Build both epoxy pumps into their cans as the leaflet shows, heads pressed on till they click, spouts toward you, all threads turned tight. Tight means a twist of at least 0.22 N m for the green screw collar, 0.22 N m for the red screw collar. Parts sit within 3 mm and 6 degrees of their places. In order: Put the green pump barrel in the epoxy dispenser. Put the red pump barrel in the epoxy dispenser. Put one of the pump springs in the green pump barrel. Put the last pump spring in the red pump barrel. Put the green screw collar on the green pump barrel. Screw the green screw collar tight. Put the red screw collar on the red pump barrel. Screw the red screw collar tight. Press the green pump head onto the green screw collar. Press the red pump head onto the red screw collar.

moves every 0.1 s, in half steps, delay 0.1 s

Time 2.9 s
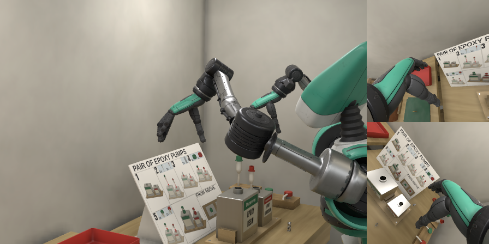C508 R569576743500600500401500516096t515488623i521606624m504606625r487607622l472604602e652588744 L501569664500600500599500483096t515512623i521394624m504394625r487393622l472396602e538550580

hold
R502494499 L502494499
R502484499e489500505 L502482499e508478498
R504470498501500502500e483490506 L504468498501500502500e514460498
R504456498e484478508 L504454500e519448498
R504452498e482468509 L504450498e519448502
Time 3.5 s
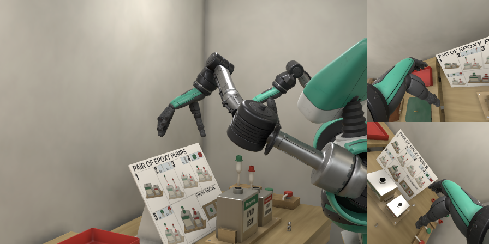C508 R570571743499600500401499516096t515488623i521606624m504606625r487607622l472604602e650587745 L501564664499600500599501483096t515512623i521394624m504394625r487393622l472396602e540545580

R500450500e487462506 L502448499e519446502
R500456500e495460503 L500456500e516450501
R500458500e500458500 L500460500e515452499
R500456500e498456501 L500458500e516450501
R500456500e498458501 L500458500e516452501
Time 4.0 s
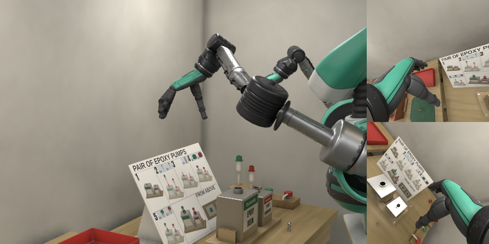C508 R570559743499600500401499516096t515488623i521606624m504606625r487607622l472604602e647577746 L501551664499600501599501483096t515512623i521394624m504394625r487393622l472396602e545532580

R500460500e498462501 L499462498e512456501
R500460500e500460500 L500460500e512456501
R500458500e500460500 L498458501e512454503
R499458498e498460501 L498458501e512454503
R499460498e498460501 L499462498e510456502
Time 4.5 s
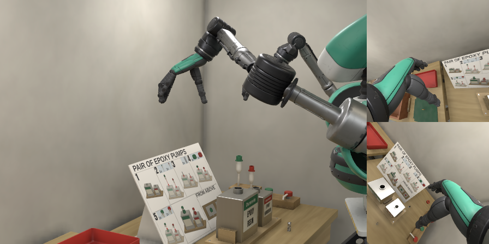C508 R570547743499600500401499516096t515488623i521606624m504606625r487607622l472604602e646565746 L501540664499600501599501483096t515512623i521394624m504394625r487393622l472396602e549519581

R498462501e496462500 L499462498e510458502
R498464501e496466500 L497464499e508460503
R498466501e493468499 L498468501e508460503
R498474501499500498500e494476496 L498478501499500498500e504464500
Re490492498 L498488501e503478501
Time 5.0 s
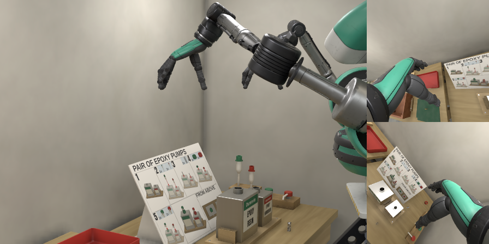C508 R570537743499600500401499516096t515488623i521606624m504606625r487607622l472604602e645556746 L501530664499600500599501483096t515512623i521394624m504394625r487393622l472396602e551508581

R499498498 L498496501
hold
hold
hold
hold
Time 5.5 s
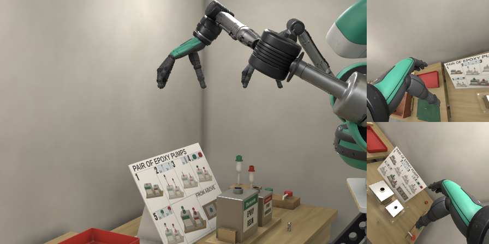C508 R569537743500600500401500516096t515488623i521606624m504606625r487607622l472604602e644555746 L500530664500600500599500483096t515512623i521394624m504394625r487393622l472396602e552505581

R500496500
R495500504498502501500 L502498499
R487506511496504502500e491508500
R477512518495506503500e487512500
R468518522493508503500e484514499
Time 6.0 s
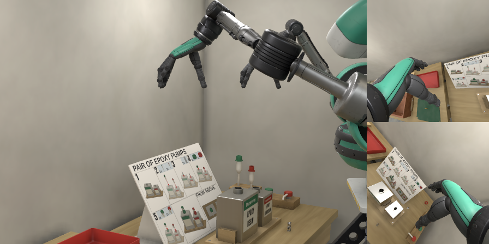C508 R567538744499600498402499518096t515488623i521606624m504606625r487607622l472604602e643555746 L501530664500600500599500483096t515512623i521394624m504394625r487393622l472396602e552505581

R460524528491510504500e481516498
R452528530490510503500e472518498
R444536531490512503500e468518498
R435540531490512503500e461518497
R427546528492512502500e458518496
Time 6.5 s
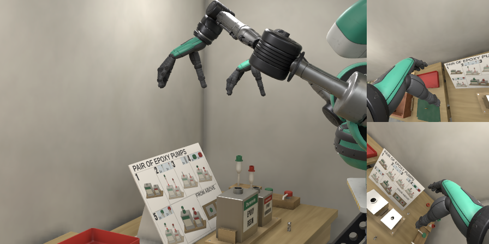C508 R554546751496599489404500527096t515488623i521606624m504606625r487607622l472604602e637559746 L501530664500600500599500483096t515512623i521394624m504394625r487393622l472396602e552505581

R423548524496512500500e454514496
R420548518499510498500e451512495
R420546514502508499500e450510493
R422542509506508499500e452506492
R425538505508508498500e452500492
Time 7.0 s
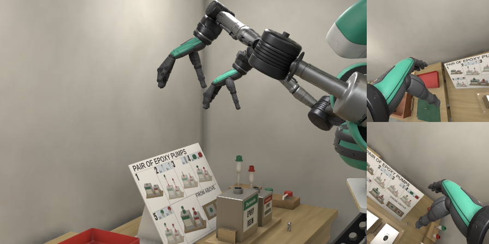C508 R533558756497599486407502536096t515488623i521606624m504606625r487607622l472604602e625562744 L501530664500600500599500483096t515512623i521394624m504394625r487393622l472396602e552505581

R431532504510506497500e454496493
R439526503510504497500e459494493
R447522501511504499500e466492494
R456516501513504498500e473490495
R467510500511502499500e479490497
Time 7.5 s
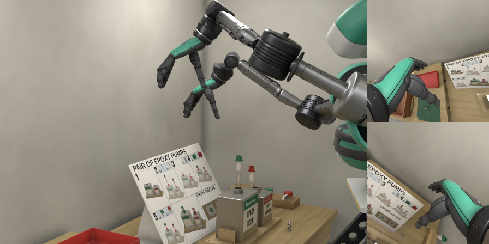C508 R517566757500600495408502540096t515488623i521606624m504606625r487607622l472604602e613561742 L501530664500600500599500483096t515512623i521394624m504394625r487393622l472396602e552505581

R478506500507500501500e486494498
R489502501504500500500
hold
hold
hold
hold
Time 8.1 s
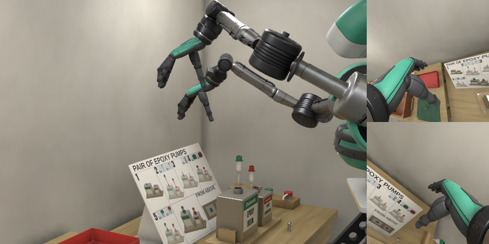C508 R513567757500600500409500541096t515488623i521606624m504606625r487607622l472604602e609559741 L501530664500600500599500483096t515512623i521394624m504394625r487393622l472396602e552505581

hold
hold
R500498500
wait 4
Ri501500500r500492501l500499501
Ri502500500m501500500r500462496l502480507
Rm502500500r502437471l505448499
Ri502500500m502500500r502446450l507437471
Rr502472451l505457452
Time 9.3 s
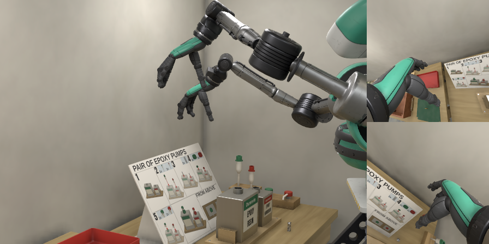C508 R513567757500600500409500541096t515488623i523606624m505606625r488554607l475567608e609559741 L501530664500600500599500483096t515512623i521394624m504394625r487393622l472396602e552505581

Rr501495472l502486460
Rl500500484
Rr500501497l501500498
Rr500500498l501500498 B499499496
B497495484
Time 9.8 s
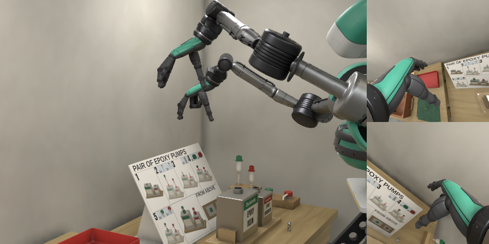C508 R513567758500600500409500541096t515488623i524605624m506606625r490541567l479538563e609559741 L501530664500600500599500483096t515512623i521394624m504394625r487393622l472396602e552505581

Rl500501497 B493490466
B490485450
B487482440
B486480434
B485480433
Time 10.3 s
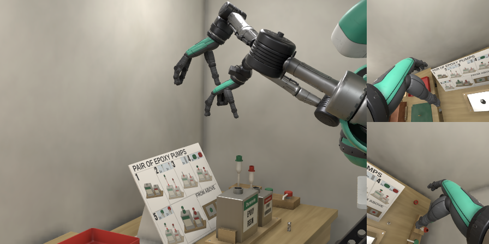C508 R542567781500600500416500555096t515488623i524605624m506606625r490540566l479539560e631559748 L515530690500600500594500467096t515512623i521394624m504394625r487393622l472396602e552505597

B487482438
B489485449
B493490463
B496495480
hold
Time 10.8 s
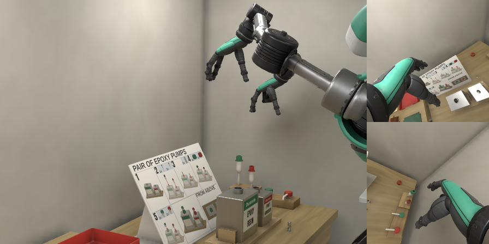C508 R582567801500600500428500570096t515488623i524605624m506606625r490540566l479539560e665559752 L539529718500600500587500450096t515512623i521394624m504394625r487393622l472396602e557505621

hold
R496498495
hold
hold
hold
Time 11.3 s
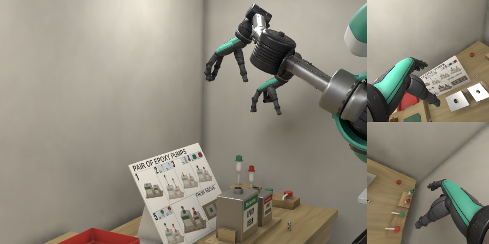C508 R582567800500600500428500570096t515488623i524605624m506606625r490540566l479539560e667559752 L538530717500600500587500450096t515512623i521394624m504394625r487393622l472396602e557505622

hold
hold
R497500499i500498501 L496500497m500501500r500501500
R493508503t500506501i500491501m500494500 L495506489t500494501i500506501m500506500r500506500l500504502
R484520512t500511501i500486501m500488500 L490514478t500489501i500511501m500512500r500512500l500509504
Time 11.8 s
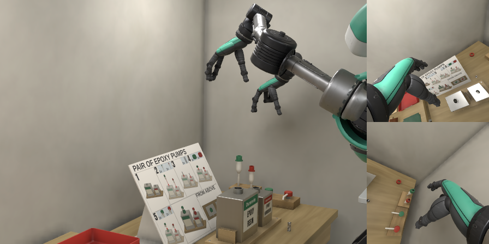C508 R582567801500600500428500570096t515488623i524604625m506606625r490540566l479539560e667559752 L538530717500600500587500450096t515512623i521394624m504394625r487394622l472396602e558505622

R468540522t500511501i500488500m500488500 L477530458t500489501i500512501m500512500r500512500
R453560531t500513500i500490499m500488500 L464544440500498500500t500488500i500512500m500512500r500512500l500504502
R444574536t500513500i500489500m500488500 L456554426t500488500i500511500m500512500r500512500l501505503
R440582538t500513500i500488500m500488500 L453558421t500488500i500511500m500512500r500512500l501510503
R443588538t500513500i500487500m500488500 L455560420t500498500i500500499m500501500r500506500
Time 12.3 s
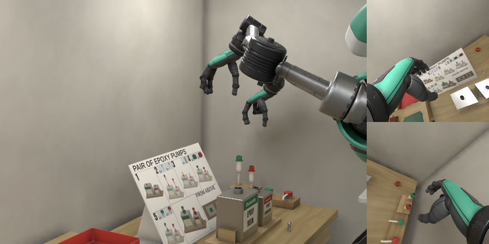C508 R571582808500600499428501570064t515507624i524584625m506587625r490540566l479539560e658562750 L530540703500600501587501450065t515494624i521414626m504413625r488413622l472406607e549509608

R448588536t500511500i500488500m500488500 L457560419499498498500t500485499i500507500m500503500r500505500l500510501
R460582528503500501500t500510500i500495500m500488500 L457562421t500499500i500502500m500502500r500502500l500502500
R472570520t500508500i500495500m500495500 L457562421498498501500t500496500i500505500m500505500r500504500l500504500
R482550513t500502500m500495500 L457564421t500498500i500502500m500501500r500502500
R492534506t500503500 L457562421t501477496i500512499m500505499
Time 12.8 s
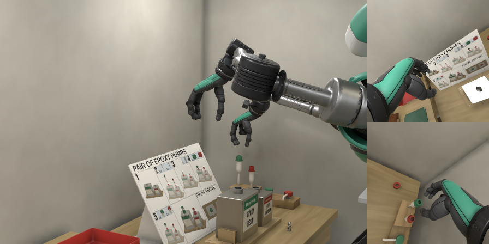C508 R559603815500600499428501570034t515522624i524571625m506572625r490540566l479539560e643564746 L519557681500600500588500452051t515486624i521420625m504419625r488420622l473417609e542518585

R497518504t501508498i499496499m500494498r500500499l500500499 L457564421500498500500t500499500i500502500m500502500
R500510500t500501500i500499500m500499500r501500500l501500500 L458566422i500499500m500502500
R500506500t500499500i500501500r500500501 L459568424
Rt499497501r500500501 L458572427499498498500
R500502500i500501500 L459574429t500502500
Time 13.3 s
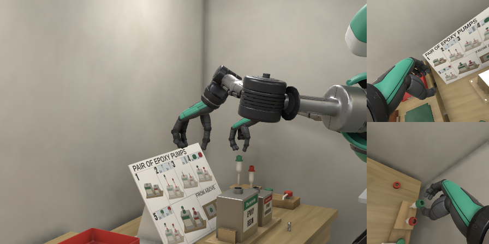C508 R559607816500600500428500570029t515524624i524569625m506569625r490540566l479539560e641565745 L508575660500600500588500452047t515483624i521422625m504421625r488421622l473419609e543528565

L463576431
L470576441500498500500
L475572452
L483554470e507510483
L491534486
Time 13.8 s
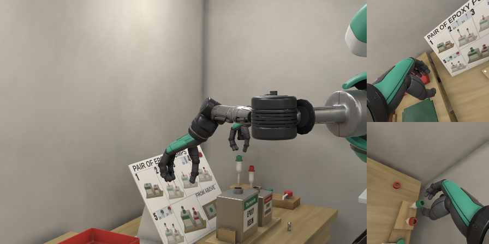C508 R559607816500600500428500570030t515524624i524570625m506569625r490540566l479539560e641565745 L500595644501600500589499454048t515484624i521422625m504421625r488421622l473419609e547536552

L498516496
hold
hold
hold
R500508500
R500518500
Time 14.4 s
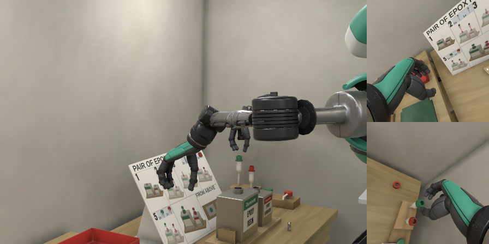C508 R559607816500600500428500570030t515524624i524570625m506569625r490540566l479539560e641565745 L499598643500600500589500454048t515484624i521422625m504421625r488421622l473419609e548537551

R498528501
R499534503t500503500i500498500m500497500
R499530503t500506500i500496500m500495500
R500522500m500495500
R499510498t500505500i500496500m500495500
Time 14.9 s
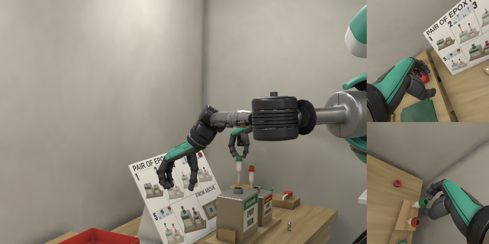C508 R558614816500600500428500570026t515526624i524568625m506567625r490540566l479539560e639567744 L499598643500600500589500454048t515484624i521422625m504421625r488421622l473419609e548537551

Rt500504500i500496500m500495500
Rt500504500i500496500m500495500
Rt500499499i500496500m500500499
Rt500502499i500499500m500498499
Rt501509498i500498499m500496498r500500499l500500499
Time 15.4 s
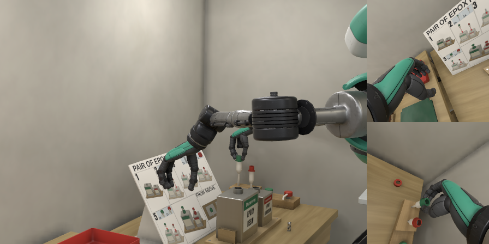C508 R558616816500600500428500570018t515530625i524563625m506562626r490540566l479539560e639567743 L499598643500600500589500454048t515484624i521422625m504421625r488421622l473419609e548537551

Rt501515497i499496499m500493498r500500497l500500497
L500500500
Rt501512497i499495499r500500497
R500486500i499494498m500493497r500500497l501500498
R500470500l501500498
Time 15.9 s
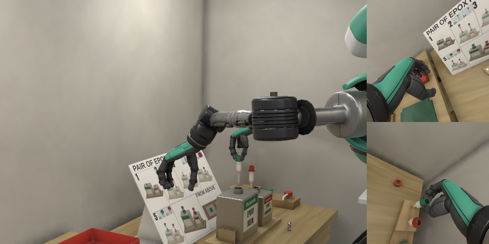C508 R558616816500600500428500570016t515532625i524563626m506562626r490540563l479539557e639567744 L499598643500600500589500454048t515484624i521422625m504421625r488421622l473419609e548537551

R501446502r500500497l501500498
R501430497500498500500r500500497l500500498
R500426487500496500500e515478513
R496430473500492500500r500501497l500500498e519484511
R493436452498490501500
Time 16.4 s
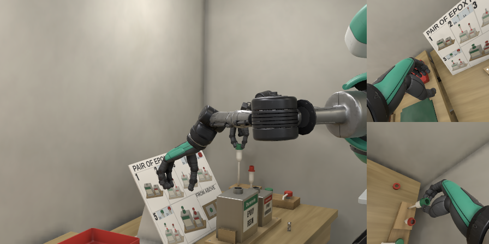C508 R558602815500600500427500569015t515532625i524563625m506562626r490540559l479540554e641564746 L499598644501600500589500454048t515484624i521422625m504421625r488421622l473419609e548537551

R491446431498488501500l500501498
R488448415500488500500t501514496i499494498m499492497r499501499
R486454402499486498500t501515495i499493498
R487460395497486499500t501516495m500491497r499501499l500501499 L500498500
R486466392497486499500r500502499
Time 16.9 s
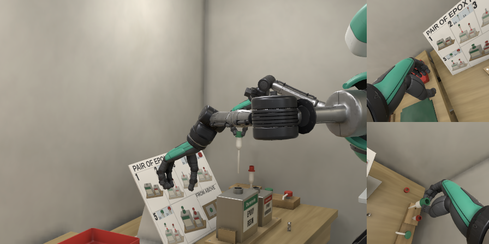C508 R556587796500600501420499561015t515532625i524563625m506561625r490541557l479540552e648566747 L499598644501600500589500454048t515484624i521422625m504421625r488421622l473419609e548537551

R486470392498486501500l500501499
R486474392498486501500
R485478390497486499500
R484480388497486499500
R484482388497486499500
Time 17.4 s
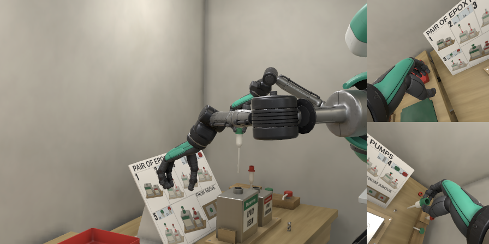C508 R553579768500600501414499550015t515532625i524563625m507562626r490543556l478542551e650569746 L499598644500600500589500454048t515484624i521422625m504421625r488421622l473419609e547537551

R485482390499486498500
R485482390500486500500
R485484390498488501500
R485486390497488499500e464502486
R485488390497486499500
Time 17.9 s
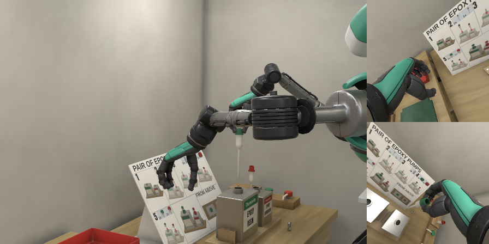C508 R550575738500600500408499539015t515532625i524563625m507562626r490543556l478542551e643572742 L499598644500600500589500454048t515484624i521422625m504421625r488421622l473419609e547537551

R485488390500486500500
R486490392500486500500
R488492406500488500500
R490494423498490501500
R492496446498494501500
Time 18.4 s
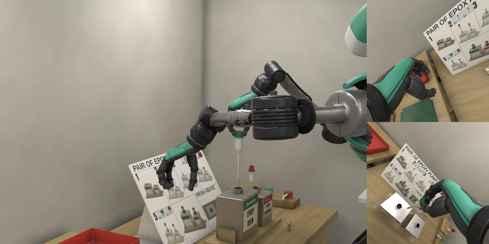C508 R547572709500600501404500528015t515532625i524563625m507562626r490543556l478542551e632572736 L499598644500600500589500454048t515484624i521422625m504421625r488421622l473419609e547536551

R495496467500496500500
R498498483
R499500489497498499500
R499500494
R500498496
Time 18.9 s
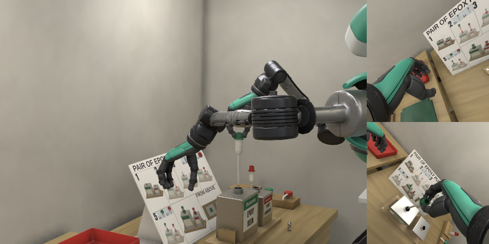C508 R546571700500600500403500524015t515532625i524563625m507562626r490543556l478542551e628573733 L499598644500600500589500454048t515484624i521422625m504421625r488421622l473419609e547537551

hold
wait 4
R501500502
hold
hold
hold
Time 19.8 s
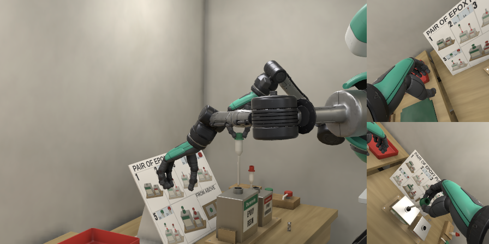C508 R546571700500600499403500524015t515532625i524563625m507562626r490543556l478542551e627573733 L499598644500600500589500454048t515484624i521422625m504421625r488421622l473419609e548537551

R500508509503500501500
R499520516
R499540516500500500500
R501558511
R502578504
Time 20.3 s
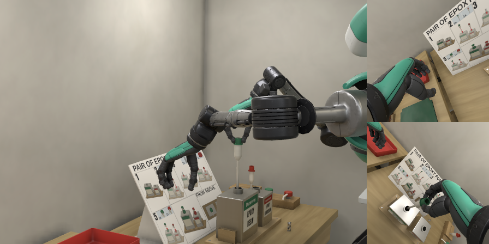C508 R545578703500600500403500524015t515532625i524563625m507562626r490543556l478542551e630575734 L499598644500600500589500454048t515484624i521422625m504421625r488421622l473419609e548536551

R501588497
R504590494
R505584496
R503574496
R501560497
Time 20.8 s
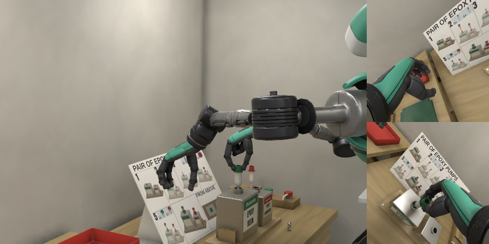C508 R546600702500600500403500524015t515532625i524563625m507562626r490543556l478542551e640583733 L499598644500600500589500454048t515484624i521422625m504421625r488421622l473419609e548537551

R501546497t501515495m499490495
R502536499
R502528499
R502522499
R501514502
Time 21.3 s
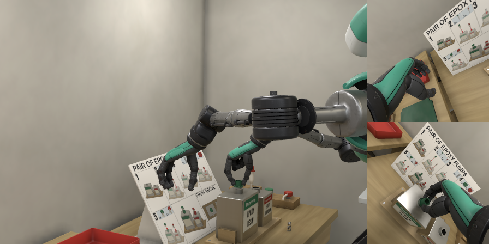C508 R546611702500600500403500524015t516532624i524563625m506561625r490543556l478542551e644587731 L499598643500600500589500454048t515484624i521422625m504421625r488421622l473419609e548536551

hold
R501504502t500515495m500492497
hold
R501500502500500500500
hold
hold
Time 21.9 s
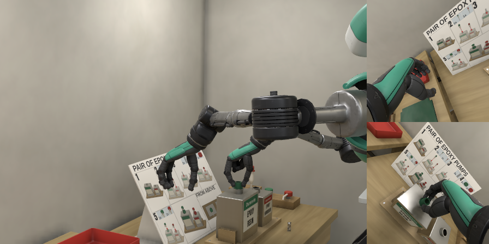C508 R546612702499600500403499524015t516532624i524563625m507561625r490543556l478542551e644588731 L499598643500600500589500454048t515484624i521422625m504421625r488421622l473419609e548537551

hold
R500500500
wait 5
Rt499515496
hold
hold
R501502502500504500500t499509498i499496499m499495499
R501504502500506500500t500501500i500499500m500499500
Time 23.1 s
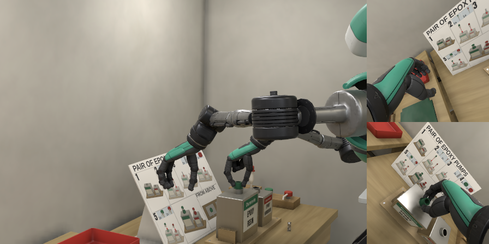C508 R546611701499600500403499524015t516532625i524562625m507561625r490543556l478542551e644588731 L499598644500600500589500454048t515484624i521422625m504421625r488421622l473419609e548537551

R501504502499502498500t500499500i500501500m500501500
R502504504499496498500t500499500i500502500m500502500
R501504502500494500500t500498500i500503500m500502500
R503502501t500498499i500503500m500503500
R502490499t500494499i500506500m500509500r500499502l500499501
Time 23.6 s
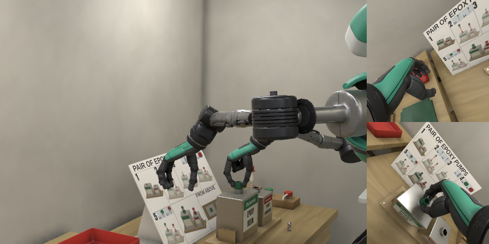C508 R546612702500600500403500524019t516529625i524565625m506562625r490543556l478542551e645588731 L499598644500600500589500454048t515484624i521422625m504421625r488421622l473419609e548537551

R500476500i500504500m500510500r500498506l501498505
R500460504500504500500t499496500m500506500r500499505l500499504
R504452513500506500500t499501500i500498500m500499500r500499503l500500505
R510454540500512500500m500496500r500500502l500499504
R518466565500516500500t500502500r500500502l501499504
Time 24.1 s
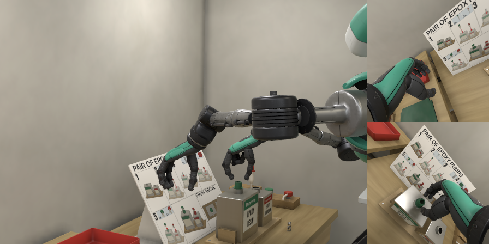C508 R546605703499600500403500526031t515524624i524570626m506571625r490541561l478540555e643586732 L499598644500600500589500454048t515484624i521422625m504421625r488421622l473419609e547537551

R522476587500520500500r500500502
R526484601500524500500r500500502
R527492607502526499500r500500502
R527496607502526499500r500500502
R527500607500524500500
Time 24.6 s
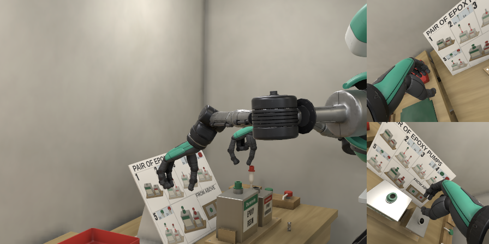C508 R552599726499600500410500544027t515526624i524568625m506568625r490541564l479539559e650582738 L499598644500600500589500454048t515484624i521422625m504421625r488421622l473419609e548537551

R528504609500524500500r500499501e536480520
R528506609502524499500e531480518
R527506607502526499500e527484514
R528510604500526500500
R528510604501524502500
